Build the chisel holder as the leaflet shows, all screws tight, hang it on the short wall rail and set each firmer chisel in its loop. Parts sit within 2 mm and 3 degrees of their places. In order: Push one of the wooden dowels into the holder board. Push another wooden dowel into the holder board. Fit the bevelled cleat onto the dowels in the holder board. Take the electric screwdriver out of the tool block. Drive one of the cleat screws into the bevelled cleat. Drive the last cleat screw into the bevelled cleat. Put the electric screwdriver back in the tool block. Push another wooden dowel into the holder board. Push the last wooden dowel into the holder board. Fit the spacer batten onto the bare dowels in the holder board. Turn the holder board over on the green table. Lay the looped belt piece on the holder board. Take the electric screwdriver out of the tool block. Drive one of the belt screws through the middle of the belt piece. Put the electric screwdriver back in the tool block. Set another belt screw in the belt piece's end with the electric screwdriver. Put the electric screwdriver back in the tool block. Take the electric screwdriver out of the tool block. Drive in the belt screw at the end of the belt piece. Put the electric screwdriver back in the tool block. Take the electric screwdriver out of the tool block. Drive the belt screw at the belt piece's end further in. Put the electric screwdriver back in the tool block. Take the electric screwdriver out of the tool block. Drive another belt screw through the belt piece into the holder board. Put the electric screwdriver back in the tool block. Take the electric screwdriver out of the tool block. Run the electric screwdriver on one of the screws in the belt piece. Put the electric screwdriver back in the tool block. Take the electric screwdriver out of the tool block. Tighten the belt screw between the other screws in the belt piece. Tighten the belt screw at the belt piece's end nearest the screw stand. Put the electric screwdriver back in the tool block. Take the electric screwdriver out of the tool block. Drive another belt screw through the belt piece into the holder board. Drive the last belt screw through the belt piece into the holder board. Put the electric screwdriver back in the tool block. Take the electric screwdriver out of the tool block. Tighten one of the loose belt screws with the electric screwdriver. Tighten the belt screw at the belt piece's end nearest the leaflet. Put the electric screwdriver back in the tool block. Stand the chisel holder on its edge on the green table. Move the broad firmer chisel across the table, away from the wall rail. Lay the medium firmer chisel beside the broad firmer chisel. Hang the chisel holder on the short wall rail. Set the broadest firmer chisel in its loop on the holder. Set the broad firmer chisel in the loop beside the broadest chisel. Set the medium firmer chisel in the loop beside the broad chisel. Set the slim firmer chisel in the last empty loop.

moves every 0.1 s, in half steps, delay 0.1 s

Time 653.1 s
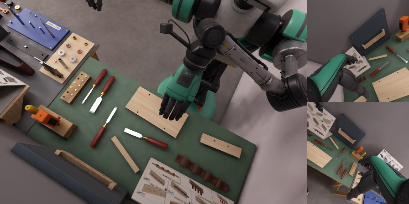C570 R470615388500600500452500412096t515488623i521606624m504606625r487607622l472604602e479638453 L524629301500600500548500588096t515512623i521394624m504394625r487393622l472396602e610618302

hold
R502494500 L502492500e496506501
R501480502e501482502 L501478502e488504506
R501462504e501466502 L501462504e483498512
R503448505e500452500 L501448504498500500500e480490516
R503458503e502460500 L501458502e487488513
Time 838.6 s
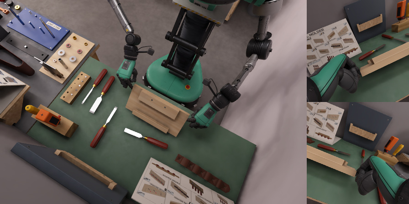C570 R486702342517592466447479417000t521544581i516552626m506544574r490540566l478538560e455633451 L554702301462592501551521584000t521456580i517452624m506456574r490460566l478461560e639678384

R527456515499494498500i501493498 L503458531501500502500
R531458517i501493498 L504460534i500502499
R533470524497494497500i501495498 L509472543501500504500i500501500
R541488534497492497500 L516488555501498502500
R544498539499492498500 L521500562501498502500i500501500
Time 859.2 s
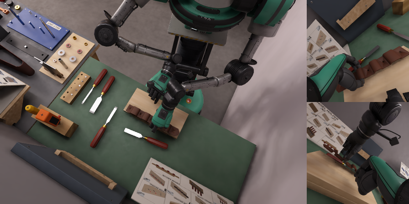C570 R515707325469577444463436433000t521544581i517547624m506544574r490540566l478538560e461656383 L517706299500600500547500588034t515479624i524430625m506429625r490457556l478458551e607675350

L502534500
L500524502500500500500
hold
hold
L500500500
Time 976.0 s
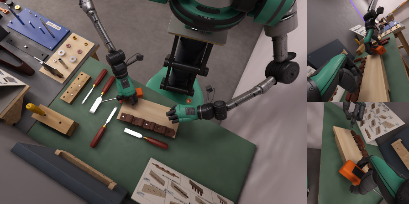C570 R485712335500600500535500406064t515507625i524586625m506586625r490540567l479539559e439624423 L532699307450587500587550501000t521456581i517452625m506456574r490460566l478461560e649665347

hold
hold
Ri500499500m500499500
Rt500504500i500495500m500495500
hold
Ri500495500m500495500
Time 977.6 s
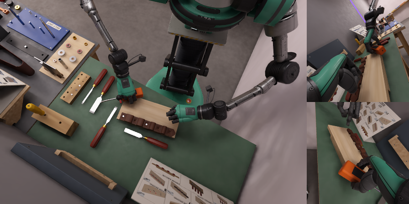C570 R485712334500600500528500404037t515518625i524570626m506571626r490540566l478539559e439625423 L532699307450587500587550501000t521456581i517452625m506456574r490460566l478461560e649665347

Rt500507499i500492499m500493499
Rt500503499m500493499
R499508504502502500500t500502500i499493500
R499508504i499498499m500493499
Rt500503499
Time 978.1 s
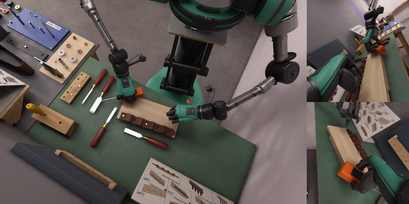C570 R485711334500600500528500404035t515516625i524566626m506566626r490540566l478539559e439625423 L532699307450587500587550501000t521456581i517452625m506456574r490460566l478461560e649665347

Rt500504499i500499499m500493499
R499502504i500499500
R499496504t500503500i500499500m500493499
R500492502t500508499i500497499m499496498
R500488502t500517498i499493498m499492497r500501498l501501498
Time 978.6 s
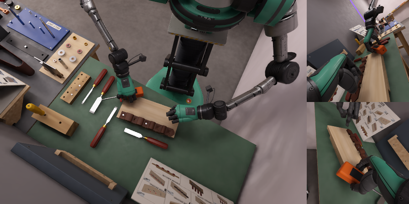C570 R485710334500600500528500404036t516514624i524567626m507563626r490540566l478539559e439625423 L532699307450587500587550501000t521456581i517452625m506456574r490460566l478461560e649665347

R500472502t501524495i499490497m499489495r500500497
R500452502t501524496r500500497l501500497
R500454500t501523495i499491497m500488495r500500497l501500498
R500472498i499491498r500500497l500500498
Rr500500497l500500498
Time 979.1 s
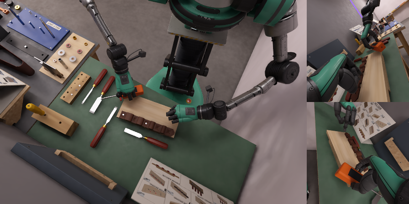C570 R485702335500600500527500404032t516517624i524564625m507564626r490540562l479539556e439622426 L532699307450587500587550501000t521456581i517452625m506456574r490460566l478461560e649665347

Rm499487495r500500497l500500498
Ri498490497l500501498
Rr500501498l500501498
R502496500
hold
Rr499501498l500501499
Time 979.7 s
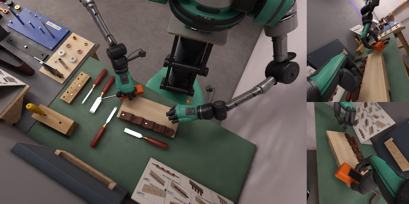C570 R485702335500600500528500404035t516515624i524566626m507565627r491541558l479540552e439622426 L532699307450587500587550501000t521456581i517452625m506456574r490460566l478461560e649665347

hold
R498488500
R492454498498500500500t502526495i499490497r500502499
R481426494494500499500
R461422489486502497500
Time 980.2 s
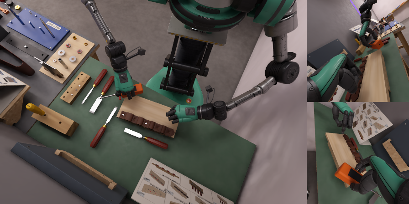C570 R484696334501600499527499404036t516514625i524566626m507565627r490543556l478542551e439621427 L532699307450587500587550501000t521456581i517452625m506456574r490460566l478461560e649665347

R452440485484504496500
R467466490
hold
hold
R500498498
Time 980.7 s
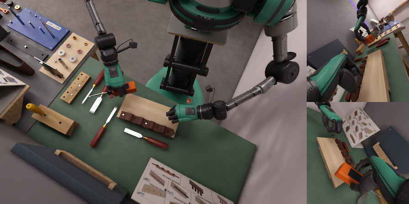C570 R477686332502600492526491404036t516514625i524566626m507565627r490543556l478542551e440616435 L532699307450587500587550501000t521456581i517452625m506456574r490460566l478461560e649665347

hold
hold
R473474494490502498500
R444452485482504496500
R429440479477506495500e509490539
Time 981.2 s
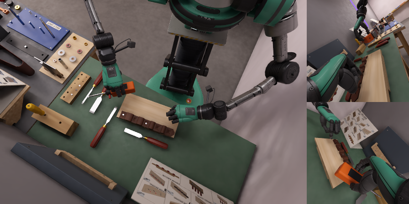C570 R473683330503599487525487404036t517514625i524566626m507565627r490543556l478542551e440616436 L532699307450587500587550501000t521456581i517452625m506456574r490460566l478461560e649665347

R431440478477506495500
R430442476477508495500
R429444477475510492500
R431450480472514487500
R434454483471518485500
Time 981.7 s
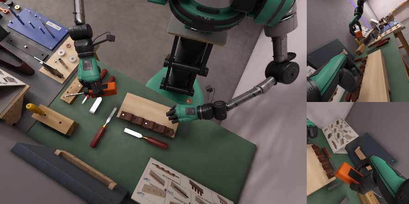C570 R455669324508594466516465408036t517514625i524566626m507565627r490543556l478542551e442614443 L532699307450587500587550501000t521456581i517452625m506456574r490460566l478461560e649665347

R442466485473520484500
R448474486473522482500
R458482488476524480500
R465488490476524480500
R471494493476524480500
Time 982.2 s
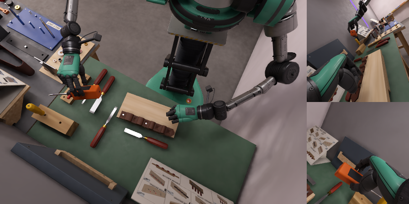C570 R441661319513581443492443418036t517514625i524566626m507565627r490543556l478542551e444617447 L532699307450587500587550501000t521456581i517452625m506456574r490460566l478461560e649665347

R473496494478524481500
R477498495478524479500
R479500495478524479500
R481500494478524479500
R481500494478526479500e515546499
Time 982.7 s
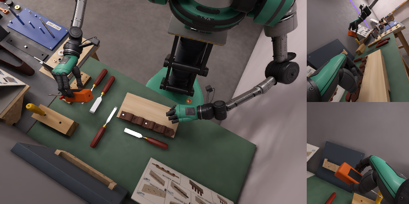C570 R434661316512565425464433435036t517514625i524566626m507565627r490543556l478542551e447633450 L532699307450587500587550501000t521456581i517452625m506456574r490460566l478461560e649665347

R481500495480524479500e497502493
R482498496480522481500e483466486
R483500494480522481500e475454474
R481498492478524479500e474452463
R481502494478524479500e473452455
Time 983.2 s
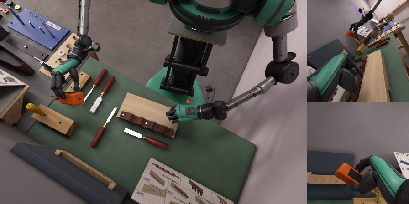C570 R429661314505549413440432458036t516514625i524566625m507565627r490543556l478542551e446633448 L532699307450587500587550501000t521456581i517452625m506456574r490460566l478461560e649665347

R479500493478524479500e475456447
R479502491478524479500e478462444
R479500491478526479500e481466438
R479502491480526479500e486472437
R479500491480526479500e492478439
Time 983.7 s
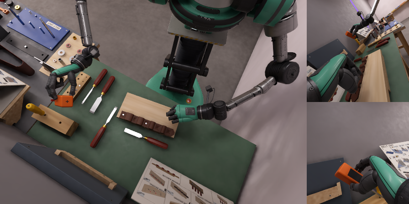C570 R423661312493530405421440487036t516514625i524566625m507565627r490543556l478542551e440622434 L532699307450587500587550501000t521456581i517452625m506456574r490460566l478461560e649665347

R481502492481526477500e495488443
R481500492479526477500e498496448
R481500492478526479500e500504449
R479500491478526479500t501526495m499485493e501508453
R479500491478524479500e503516460
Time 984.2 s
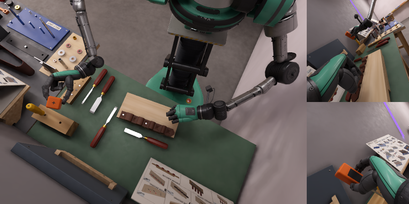C570 R417661310476515404411457516036t516514625i524566625m507565627r490543556l478542551e438620420 L532699307450587500587550501000t521456581i517452625m506456574r490460566l478461560e649665346

R480500489478524479500e503516460
R481500492481526477500e505516462
R482498490480526479500e505512460
R482498490480524479500e507510463
R484498488480520481500e508528475
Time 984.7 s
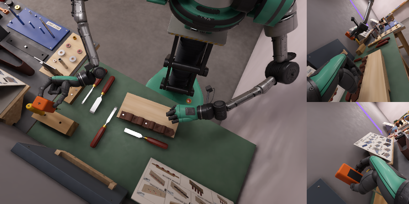C570 R411661308456503410411481542036t515514625i524565625m506565626r490543556l478542551e439623409 L532699307450587500587550501000t521456581i517452625m506456574r490460566l478461560e649665347

R483502484483518484500e510546484
R474518471489516487500e515552471
R474522463492510492500e517542463
R485514476495504495500e511524480
Rt503526495e503506495
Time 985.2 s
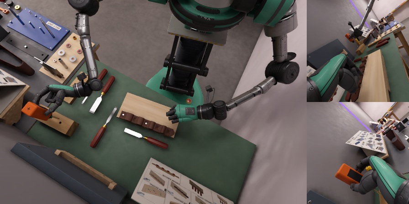C570 R404665301445499417417497555036t515514625i524565625m506565626r490543556l478542551e442633402 L532699307450587500587550501000t521456581i517452625m506456574r490460566l478461560e649665347

L501498502
hold
hold
hold
hold
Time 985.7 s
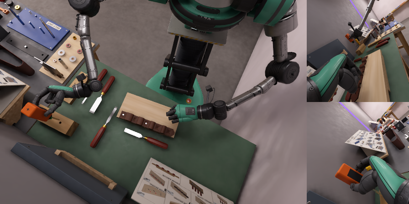C570 R405665301445499417417497555036t515514625i524565625m506565626r490543556l478542551e443634401 L532699307450587500587550501000t521456581i517452625m506456574r490460566l478461560e649665347

hold
hold
R501494502t504526495
hold
hold
hold
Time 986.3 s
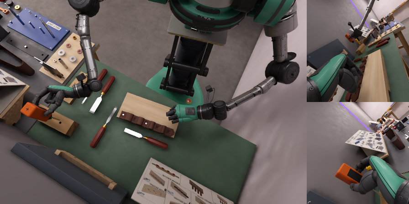C570 R405665301445499416417497555036t516514625i524566625m506565626r490543556l478542551e443634401 L532699307450587500587550501000t521456581i517452625m506456574r490460566l478461560e649665347

R501510504491498504500
R501522506484494507500e506524501
R501518506e505524505
R499506504e501510502
hold
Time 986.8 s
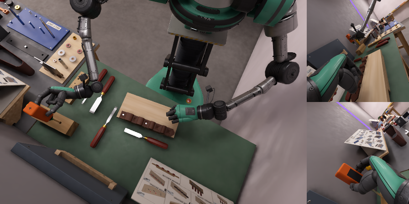C570 R405668302447492415415498553036t517514625i524566625m506564626r490543556l478542551e443637402 L532699307450587500587550501000t521456581i517452625m506456574r490460566l478461560e649665347

hold
hold
hold
R500500500500500502500
R498504500499500504500
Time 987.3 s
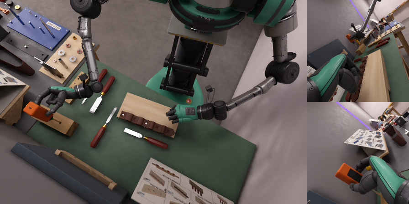C570 R405668302447492415415498553036t517514625i524566625m506564626r490543556l478542551e443637402 L532699307450587500587550501000t521456581i517452625m506456574r490460566l478461560e649665346

R500510500
R500514500
R502516500
R502514500
R500508500
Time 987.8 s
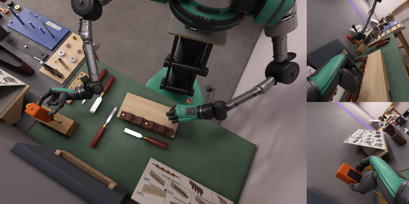C570 R404671302448491415415497553036t517514625i524566625m506564626r490543556l478542551e444639400 L532699307450587500587550501000t521456581i517452625m506456574r490460566l478461560e649665346

Rt501526495m499486494
hold
hold
hold
R501510502
R501524502
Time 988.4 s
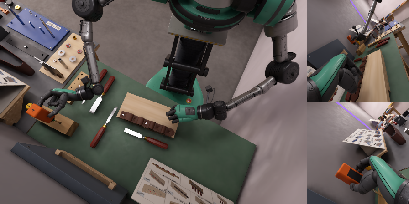C570 R404672302447491415415497553036t516514625i524566625m506565626r490543556l478542551e445640400 L532699307450587500587550501000t521456581i517452625m506456574r490460566l478461560e649665347

R501530502e511524496
R500528502
R501530502
R502528500
R500524500e509520498
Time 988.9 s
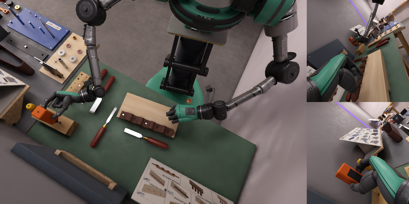C570 R404681302447491415415497553036t516514625i524566625m506564626r490543556l478542551e447644399 L532699307450587500587550501000t521456581i517452625m506456574r490460566l478461560e649665347

R500518500e508520502
R501512502
R501508502
R500506502
hold
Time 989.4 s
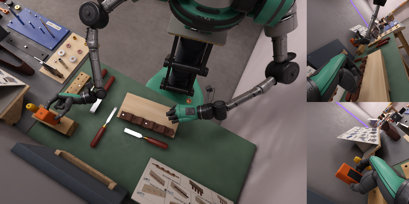C570 R404685302447491415415497553036t516514625i524566625m506564626r490543556l478542551e449648398 L532699307450587500587550501000t521456581i517452625m506456574r490460566l478461560e649665346

hold
R500500500502500500500t501520497i499492498m500490496
Rt500507500i500497500m500496499
Rt500499500i500501500m500501500
Rt500499500i500501500m500501500
Rt500499500i500502500m500502500
Rt500498500i500502500m500502500
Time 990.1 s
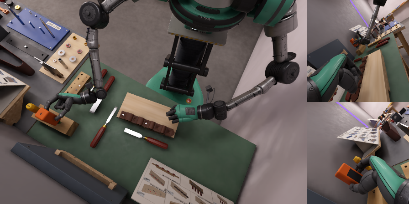C570 R404685302447492415415497553041t517511625i524567626m506566626r490543556l478542551e449648398 L532699307450587500587550501000t521456581i517452625m506456574r490460566l478461560e649665346

Rt499496500i500507500m500507500r500499501l500499501
Rt499493499i500514499m500516499r500499502l500499504
Rt499490499i500518499m500519499r500498506l500499503
Rt499494500i500513500r500499504l501498503
Rt499498500m500507500r500497504l501498503
Rt500503500r500498504l501499503
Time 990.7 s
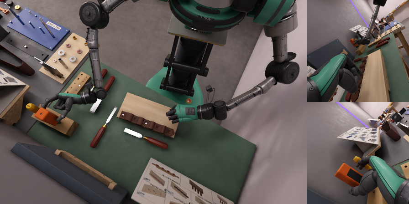C570 R404685302447492415415497553070t516501624i524586625m506586625r490541561l478540555e449648398 L532699307450587500587550501000t521456581i517452625m506456574r490460566l478461560e649665346

Rt500504500
Rl500500502
Rr500501501
Rr500501501
Rr500501501
Rl500501501
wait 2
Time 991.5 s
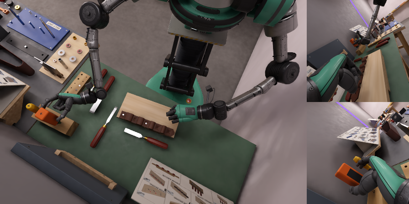C570 R404685302447492415415497553068t515505624i524588626m506589626r490540566l478539560e449649398 L532699307450587500587550501000t521456581i517452625m506456574r490460566l478461560e649665346

R500500500
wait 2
R507500512
R513502524
R516500528
R518496529
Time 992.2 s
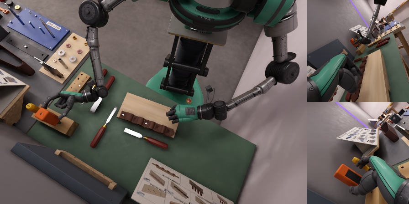C570 R406686305447492415415497553068t515505624i524588626m506589626r490540566l478539560e448648400 L532699307450587500587550501000t521456581i517452625m506456574r490460566l478461560e649665346

R524488538
R528482546
R519484533
hold
R502498500
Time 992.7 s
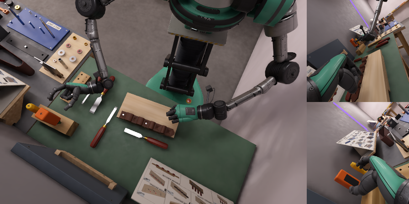C570 R411683314447492415415497553068t515505624i524588626m506589626r490540566l478539560e445645407 L532699307450587500587550501000t521456581i517452625m506456574r490460566l478461560e649665346

hold
hold
hold
R525492491506490510500
R550486481513478522500
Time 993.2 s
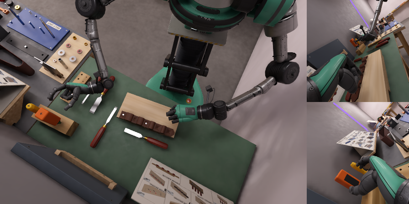C570 R412683314448492415415496553068t515505624i524588626m506589626r490540566l478539560e445645407 L532699307450587500587550501000t521456581i517452625m506456574r490460566l478461560e649665346

R563484478517474524500e496488501
R563484478517474524500
R561482477516474526500
R561484477516474526500
R561484477517474524500
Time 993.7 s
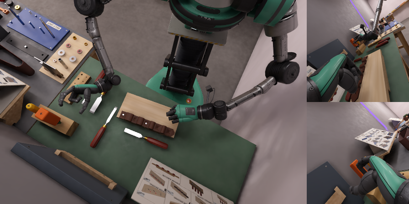C570 R429679307470496405409470530068t515505624i524588626m506589626r490540566l478539560e444643408 L532699307450587500587550501000t521456581i517452625m506456574r490460566l478461560e649665347

R561484477517472524500
R561484475517472524500
R561484475515474524500
R563484476515474526500
R563482476516474526500e494482501
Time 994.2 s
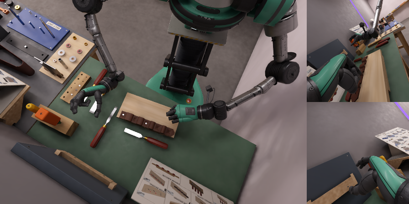C570 R446675300493507401415448502068t515505624i524588626m506589626r490540566l478539560e443640409 L532699307450587500587550501000t521456581i517452625m506456574r490460566l478461560e649665347

R561482475517474524500e492478500
R561482475517472524500
R563482476517472524500
R564482474517474524500
R562482473517474524500
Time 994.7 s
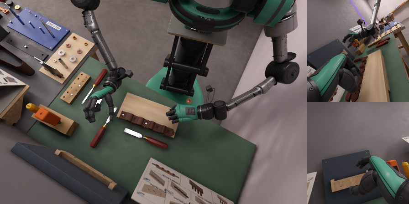C570 R463671294513523404432432474068t515505624i524588626m506589626r490540566l478539560e442636410 L532699307450587500587550501000t521456581i517452625m506456574r490460566l478461560e649665346

R562480473517474524500
R561480475517474524500
R564482474517474524500
R564480474517472524500
R564480474517472524500
